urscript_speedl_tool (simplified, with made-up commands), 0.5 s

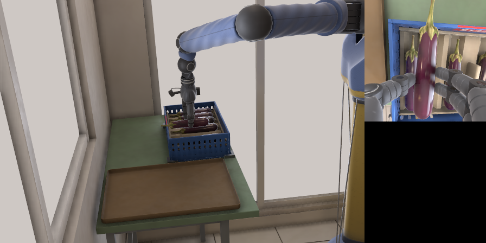R -17 751 1827, -1 99 10, -8 -10 99, 32, tips 0 -28 176, 15 26 178, -15 27 178. Base. Camera 1765, -3 38 92, 100 7 0

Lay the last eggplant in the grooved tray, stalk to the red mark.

speedl(in_tool([-0.097, 0.053, 0.056, 0.00, -0.01, -0.03]), a=5)
rq_move(227)
set_thumb([0.000, 0.000, 0.000])
set_index([0.000, 0.000, 0.000])
set_middle([0.000, 0.000, 0.000])
set_base([0.000, 0.000, 0.000])
